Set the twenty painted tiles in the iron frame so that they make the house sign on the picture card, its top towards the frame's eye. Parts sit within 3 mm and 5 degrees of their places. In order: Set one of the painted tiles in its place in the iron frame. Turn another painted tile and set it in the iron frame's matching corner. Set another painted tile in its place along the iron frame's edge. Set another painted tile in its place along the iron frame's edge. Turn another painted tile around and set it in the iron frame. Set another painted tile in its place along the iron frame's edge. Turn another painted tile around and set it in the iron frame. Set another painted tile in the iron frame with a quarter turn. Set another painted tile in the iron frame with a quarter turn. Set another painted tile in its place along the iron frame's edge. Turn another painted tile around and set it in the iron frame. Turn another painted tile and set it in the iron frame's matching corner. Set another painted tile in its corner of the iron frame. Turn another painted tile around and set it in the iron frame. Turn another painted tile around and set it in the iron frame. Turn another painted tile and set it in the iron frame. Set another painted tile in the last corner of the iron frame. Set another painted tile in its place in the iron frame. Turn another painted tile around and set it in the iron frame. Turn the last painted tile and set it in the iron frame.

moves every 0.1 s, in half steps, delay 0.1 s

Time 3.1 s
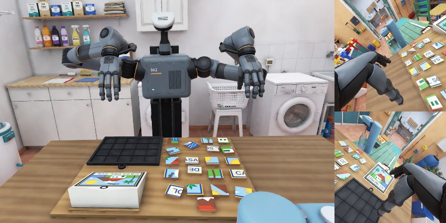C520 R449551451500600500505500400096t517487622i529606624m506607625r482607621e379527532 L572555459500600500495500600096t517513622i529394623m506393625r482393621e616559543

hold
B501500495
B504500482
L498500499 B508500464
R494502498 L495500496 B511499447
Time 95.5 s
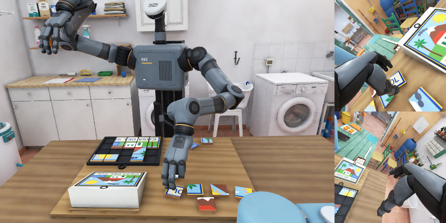C520 R404510460500600500471500404096t517487622i529606623m506607625r482607621e369505553 L501609396500600500533500595057t517490624i527416625m506416625r487460567e568570488

L500518500
L499508502
L502502501
hold
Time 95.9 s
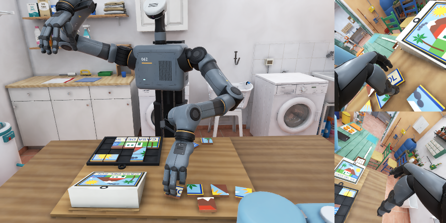C520 R404510460500600500471500404096t517487622i529606623m506607625r482607621e369505553 L501612396500600500533500595057t517490624i527416625m506416625r487460567e568571488

hold
L498512499
L497524497t500498500i500502500m500502500
L496526499t500496500r500500499
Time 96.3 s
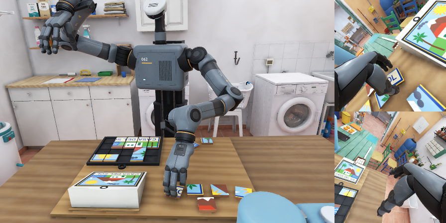C520 R404510460500600500471500404096t517487622i529606623m506607625r482607621e369505553 L501614396499600500532500595057t517490624i527417625m506416625r487460567e567572488

L498518499t500498500i500502500m500502500r500500501
L500512500t500495500i500505500m500505500r500500501
Lm500505500r500500501
L502506501500498500500i500505500m500505500
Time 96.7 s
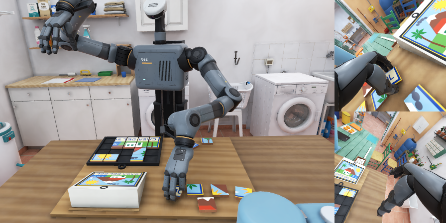C520 R404510460500600500471500404096t517487622i529606623m506607625r482607621e369505553 L501616396499600499532501595049t517487624i526421625m506421625r487460567e567573488

L500504500t500501500i500504500m500504500r500500499
L500490500t500497500i500501500m500501500
L500474500t501492499i500502500m500502499r500500497
L500456500t501490499r500500497
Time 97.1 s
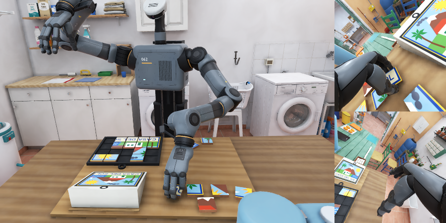C520 R404510460500600500471500404096t517487622i529606623m506607625r482607621e369505553 L501614395499600500532501595047t517486624i526423625m506423625r487460566e567572488

L499450504t501491499i500504500m500504499r500500497
L488452514i500505499m500505499r500500497
L476462527502498501500r500500497
L460476545503496500500t500492499r500500497e500500500
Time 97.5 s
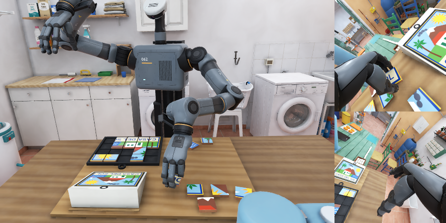C520 R404510460500600500471500404096t517487622i529606623m506607625r482607621e369505553 L498605399499600499531501595046t517485623i526423625m506423625r487460562e568570487

L447488563503494500500r500500497e495508503
L433496579501494498500e485518505
L422500594504492498500r500499497
L417502600504490498500
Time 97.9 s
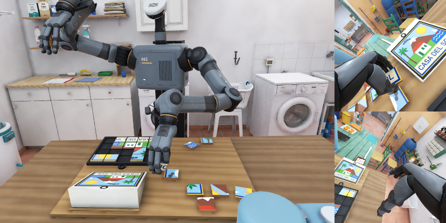C520 R404510460500600500471500404096t517487622i529606623m506607625r482607621e369505553 L485603415500600501526499597046t516485623i526423624m506423625r487459559e565574488

L416506602503492500500
L416512602503492500500r500499499
L417514600504492498500
L417510600504492498500e436522503
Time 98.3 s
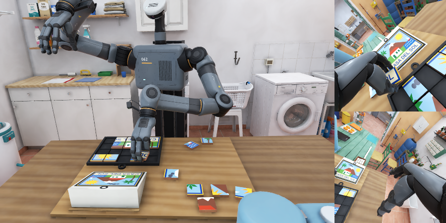C520 R404510460500600500471500404096t517487622i529606623m506607625r482607621e369505553 L467605437500600503519497598046t516485623i526423624m506423625r487458557e554581490

L418504599504490498500e432518504
L417500600503490500500e424516508
L417500600503492500500e420516512
L417502600503492500500e415514518
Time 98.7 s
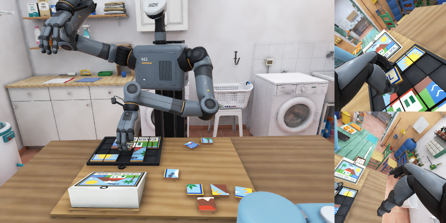C520 R404510460500600500471500404096t517487622i529606623m506607625r482607621e369505553 L449606459500600505512495599046t516485623i526423624m506423625r487458557e538585492

L420504600504492498500e417500512
L426504590503494500500e429476493
L438506576503494500500e442462481
L453508557503494500500e454466483
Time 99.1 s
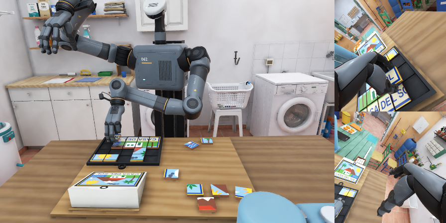C520 R404510460500600500471500404096t517487622i529606623m506607625r482607621e369505553 L433607478500600507507493600046t516485623i526423624m506423625r487458557e522581491

L465510543503496500500e463474491
L478512528502498501500e478484494
L490512515502498501500e491490495
L498508506e498494496
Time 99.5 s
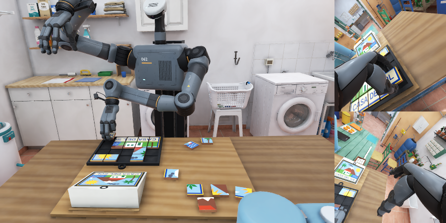C520 R404510460500600500471500404096t517487622i529606623m506607625r482607621e369505553 L427610485500600508504492600046t516485623i526423624m506423625r487458557e517577490

hold
hold
hold
L499498502
hold
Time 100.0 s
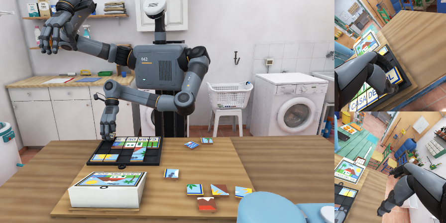C520 R404510460500600500471500404096t517487622i529606623m506607625r482607621e369505553 L427610486500600508504492600046t516485623i526423624m506423625r487458557e516576489

hold
L500500500
hold
L500506500499500502500
L502512501e508494491
L502516501e508488488
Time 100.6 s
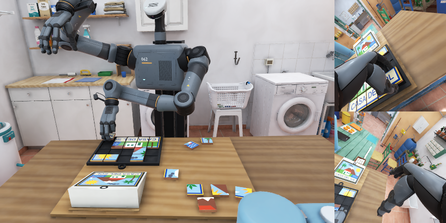C520 R404510460500600500471500404096t517487622i529606623m506607625r482607621e369505553 L427611486499600508504492600046t516485623i526423624m506423625r487458557e517576489

L500516500502502501500e505494494
L500512500e504524517
Le501550544
L502500501e497560558
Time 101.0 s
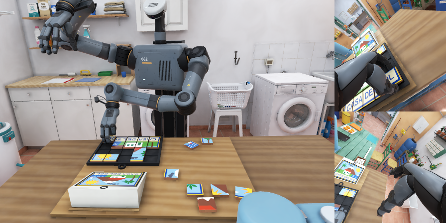C520 R404510460500600500471500404096t517487622i529606623m506607625r482607621e369505553 L427614486498600509505491599046t516485623i526423624m506423625r487458557e517580492

Le494556564
L500502503e490550569
Le488544572
L500502503t501492500r500499500e485538572
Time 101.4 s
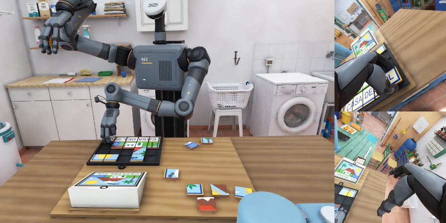C520 R404510460500600500471500404096t517487622i529606623m506607625r482607621e369505553 L427613486498600509505491599046t516485623i526423624m506423625r487458557e515591507

L502502501t501496500i500502500m500502500e489524549
L502504501t500500499i500499500m500499500r500501500e498506514
Lt500501500r500501500e502498494
R501500498 Lt500501500i500498500m500498500
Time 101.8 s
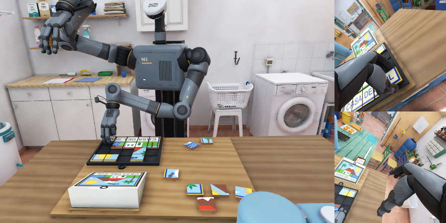C520 R404510460500600500471500404096t517487622i529606623m506607625r482607621e369505553 L427614486498600508504492600048t517486623i526422624m506422624r487458557e514594513

L500492500t500502500i500498500m500498500e499494489
L500474500t500503500i500496500m500496500e497486476
L502468491500498500500i500496500m500496500r500501502e498480466
L508476475498496499500r500501505e505478461
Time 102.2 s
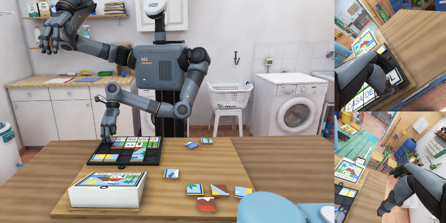C520 R404510460500600500471500404096t517487622i529606623m506607625r482607621e369505553 L427611485498600508504492600054t516489623i527419624m506419624r487458557e514592508

L518484452498492499500r500501507e513480464
L530488433500488500500e519488469
L543492418500484500500r500500505e525494474
L552492410497482500500e535488469
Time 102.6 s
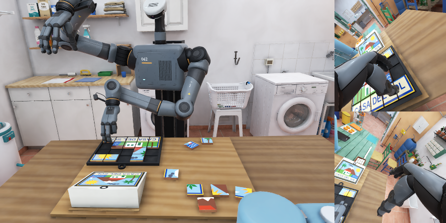C520 R404510460500600500471500404096t517487622i529606623m506607625r482607621e369505553 L432607474498600508497492600057t516490623i527417624m506417624r487459564e518589501

L563492414497480500500e541488469
L569494425497478500500e543496479
L575496436496478499500e543502487
L577498448497478497500e545506494
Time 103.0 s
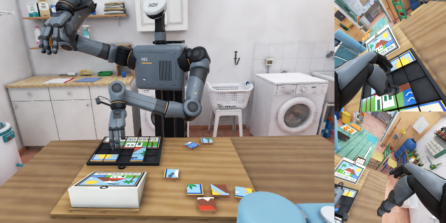C520 R404510460500600500471500404096t517487622i529606623m506607625r482607621e369505553 L446606456497600505482494598057t516490623i527417624m506417624r487459566e528587496

L584500462498478499500e550510501
L589500474498480499500e557512508
L590498489497482497500e548524527
L589500501497482497500e511556579
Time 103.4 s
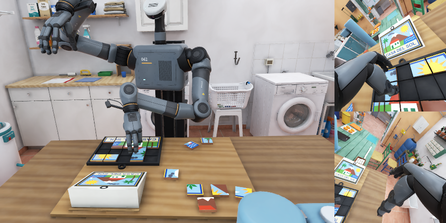C520 R404510460500600500471500404096t517487622i529606623m506607625r482607621e369505553 L464606449497600504467496594057t516490623i527417624m506417624r487459566e539591499

L593504512497480497500e491568610
L604506525498480496500e500556609
L610506535498480496500e518542601
L621508548498478496500e536532598
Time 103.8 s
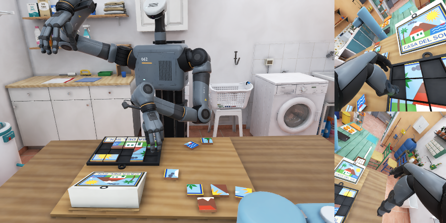C520 R404510460500600500471500404096t517487622i529606623m506607625r482607621e369505553 L486606452498600502453497588057t516490623i527417624m506417624r487459566e540603522

L624508556497480497500e551522596
L614508561498482499500e561512588
L597508559500484497500
L575510550500488497500e537498576
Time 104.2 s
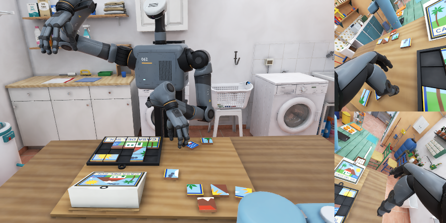C520 R405510460500600500471500404096t517487622i529606623m506607625r482607621e369505553 L512608464498600500441499580057t516490623i527417624m506417624r487459566e552606541

L553512536500492497500e513498570
L531512522
L514512512501498498500
L506510505
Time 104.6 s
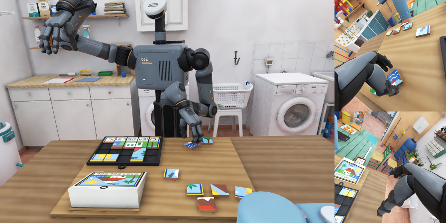C520 R404510460500600500471500404096t517487622i529606623m506607625r482607621e369505553 L522610471499600499437500577057t516490623i527417624m506417624r487459566e555606552

R500500500 L502508501
hold
hold
hold
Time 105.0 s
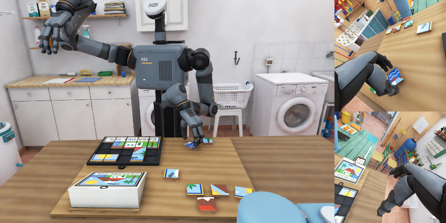C520 R404510460500600500471500404096t517487622i529606623m506607625r482607621e369505553 L522612471500600500436500577057t516490623i527417624m506417624r487459566e555605553

R501500498 L507498495499498502500
L511500494499496502500
L507512495499496502500
L501524498t500499500
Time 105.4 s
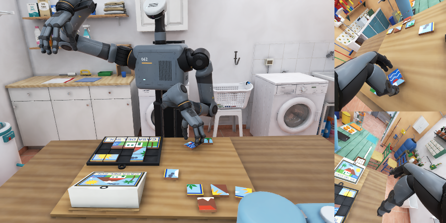C520 R404510460500600500471500404096t517487622i529606623m506607625r482607621e369505553 L524612470499600499435500576057t516490623i527417624m506417624r487459566e555605554

L502526501t501495500i500502500m500502500
L502520501t500497500
L500512500t500495500i500505500m500505500
Lt500495500i500505500m500505500
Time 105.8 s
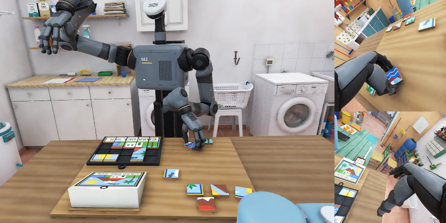C520 R404510460500600500471500404096t517487622i529606623m506607625r482607621e369505553 L524616470499600499434500576052t517487623i527419624m506419624r487459566e556605556

Li500505500
Li500504500m500505500
L500492500t501498500i500501500m500501500
L498476499500502500500t501494500i500502500m500501500r500500499
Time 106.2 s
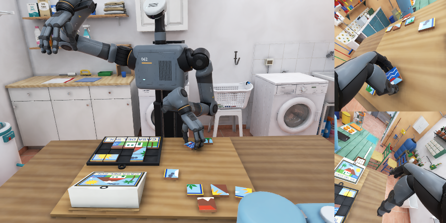C520 R404510460500600500471500404096t517487622i529606623m506607625r482607621e369505553 L524616470499600499434500576048t516487624i526423625m506423625r487459566e556605555

L485462492498512499500t501491499m500502499r500500497
L468462485498524499500t500492499i500503499
R499500502 L446472474498542499500t500492499i500505499m500504499r500500497
R499500502 L428484466498558499500m500505499r500500497e491502462
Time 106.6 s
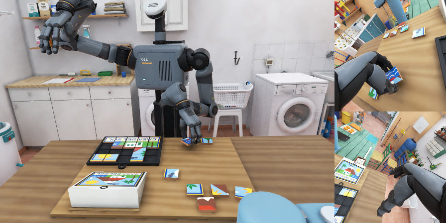C520 R404510460500600500471500404096t517487622i529606623m506607625r482607621e369505553 L517609467499600498450501586046t516485623i526422624m506422624r487459563e555606548

L411490462498574499500e488502463
L397492460497586500500r500500497
L395492461496592502500
L400494465497592503500r500499497
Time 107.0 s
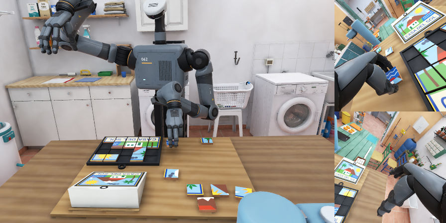C520 R404510460500600500471500404096t517487622i529606623m506607625r482607621e369505553 L496607458500600497508503600046t516485623i526423624m506422624r487459560e554605537

R501500498 L403494471497592503500
L406494476497592503500e519476418
L411494483498592506500r500499498e517470414
L416496487499592507500
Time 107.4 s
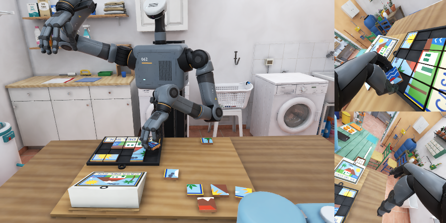C520 R404510460500600500471500404096t517487622i529606623m506607625r482607621e369505553 L475606453497600497570505571046t516485623i526423624m506422624r487458557e556601520

L416496493500592506500
L419496498499592504500
R499500502 L422496504499592507500
L425498509502592507500e444456427
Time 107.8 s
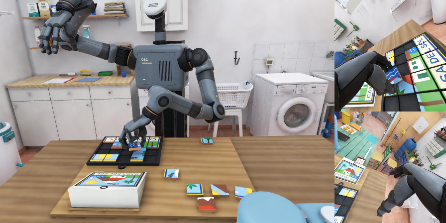C520 R404510460500600500471500404096t517487622i529606623m506607625r482607621e369505553 L458606453493600500599507510046t516485623i526423624m506422624r486458556e551592502

L427498516502592507500e428452434
L431498521500592506500e418446439
L435500528502592504500e407440445
L438502534502592504500e399432454
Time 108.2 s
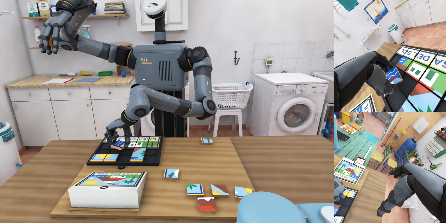C520 R404510460500600500471500404096t517487622i529606623m506607625r482607621e369505553 L443606457492600506582510444046t516485623i526423624m506422624r486458556e534581488

L442502539503592505500e401412455
L446502543503590503500e397394463
R502500501 L457502540502580501500e397396481
L465504536500570503500e397412505
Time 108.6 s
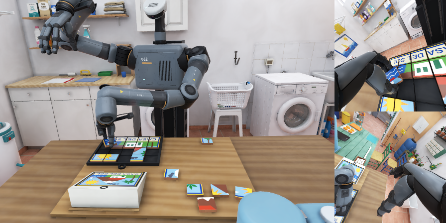C520 R404510460500600500471500404096t517487622i529606623m506607625r482607621e369505553 L431607466497599512529513405046t516485623i526423624m506423624r486458556e511560481

R502498501 L474506530502556501500e405436529
L482506524502540501500e421456535
L488508516500524500500e447472530
L495510509500514500500e468484525
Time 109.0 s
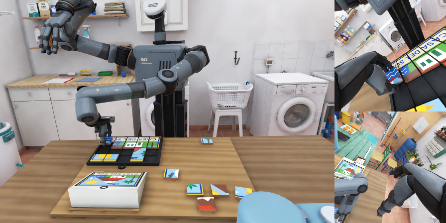C520 R404510460500600500471500404096t517487622i529606623m506607625r482607621e369505553 L427609472501599514498514401046t516485623i526423624m506423624r486458556e494549487

Le485494514
hold
hold
hold
R499500502 L499500502
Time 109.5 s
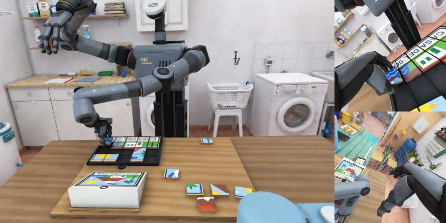C520 R404510460500600500471500404096t517487622i529606623m506607625r482607621e369505553 L427610472501599514495514401046t516485623i526423624m506423624r486458556e492548489

hold
hold
hold
L500508500
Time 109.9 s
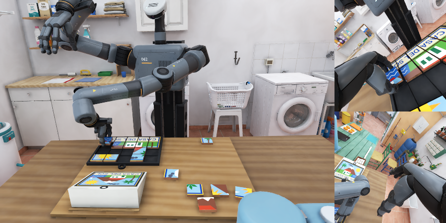C520 R404510460500600500471500404096t517487622i529606623m506607625r482607621e369505553 L426610473501599514495514401046t516485623i526423624m506423624r486458556e492548489

L500516500
L499518502e484492515
L499516502t500494500i500503500m500503500e481490518
L500510500t500498500i500501500m500501500e484494515
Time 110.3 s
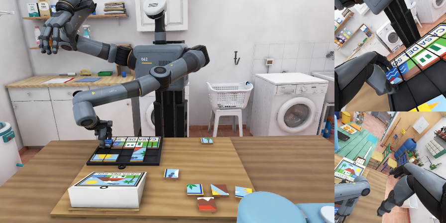C520 R404510460500600500471500404096t517487622i529606623m506607625r482607621e369505553 L426613473501599514495514401046t516485623i526423624m506422624r486458556e488547492

L501506498t500501500i500499500m500499500e489496512
Lt500501500i500499500m500499500e498500506
R503498500 L501498498497500500500t500502500i500498500m500498500
L498480499t500502500i500497500m500497500e522492474
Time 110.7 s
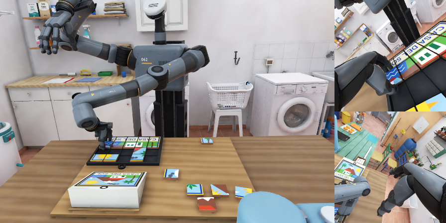C520 R404510460500600500471500404096t517487622i529606623m506607625r482607621e369505553 L426614473501599513495514401050t516487624i526421624m506421624r486458556e489548492

L503466497500500500500t500503500i500496500m500496500r500501503e525480471
L516468500t501502500r500501505e551488454
L534482503i500498500m500498500r500501505e580504442
R501500498 L558488503500500500500r500501506e601506440
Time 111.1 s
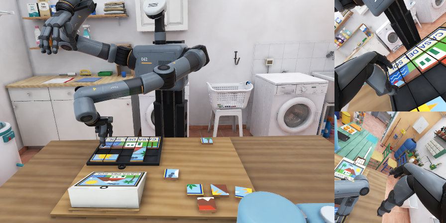C520 R404510460500600500471500404096t517487622i529606623m506607625r482607621e369505553 L430608473501599513495513401056t517489624i527418624m506417624r487459561e499546483

L581490505499500502500r500501505e617504440
L605492507497500500500r500501504e636502449
L621494511497500500500i500499500e642500463
L628494512497500500500r500500501e637496477
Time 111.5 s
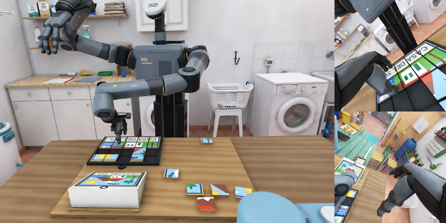C520 R404510460500600500471500404096t517487622i529606623m506607625r482607621e369505553 L451607474500599510495510401056t517490624i527417624m506417624r487460566e528546472

L630496510r500500501e633488492
L628498509498500499500
L627498507496502499500
L628500509
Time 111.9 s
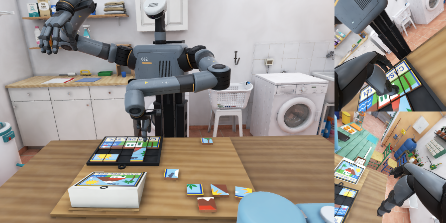C520 R404510460500600500471500404096t517487622i529606623m506607625r482607621e369505553 L479606476500600507495507400057t517490624i527417624m506417624r487460567e556543472

L628500509497500500500e614474537
L629502507497500500500e606472546
L629504507496500499500e598472555
L629506507
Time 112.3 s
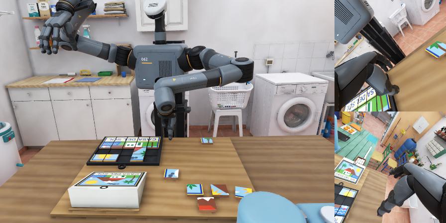C520 R404510460500600500471500404096t517487622i529606623m506607625r482607621e369505553 L511607479500600504495504400057t517490624i527417624m506417624r487460567e580537483

L628506506496502499500
L615508505496502499500
L601510503
L577510504498500499500
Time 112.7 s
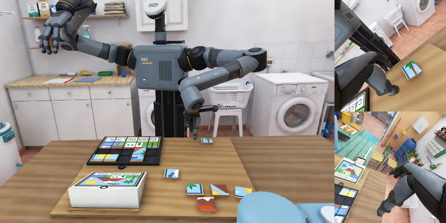C520 R405510460500600500471500404096t517487622i529606623m506607625r482607621e369505553 L532609480500600502495502400057t517490624i527417624m506417624r487460567e596529497

L557510502
L536512502498500499500
L518514500
L508510499
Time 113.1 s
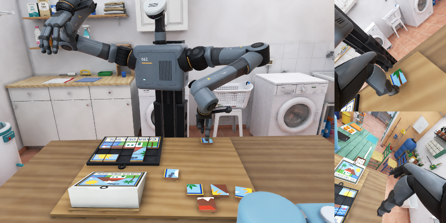C520 R404510460500600500471500404096t517487622i529606623m506607625r482607621e369505553 L541611481500600501495501400057t517490624i527417624m506417624r487460567e599526502

L501506498
hold
L500502500
hold
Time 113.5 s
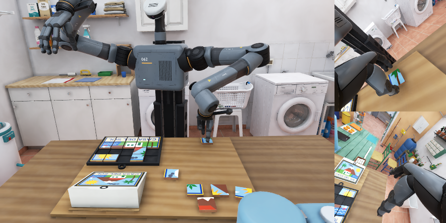C520 R404510460500600500471500404096t517487622i529606623m506607625r482607621e369505553 L541612481501600501495501400057t517490624i527417624m506417624r487460567e599527502

hold
L502512501
L503524503t500499500i500501500
L502526501500502500500t500495500i500503500m500502500r500500499
L500520500t500498500r500499500
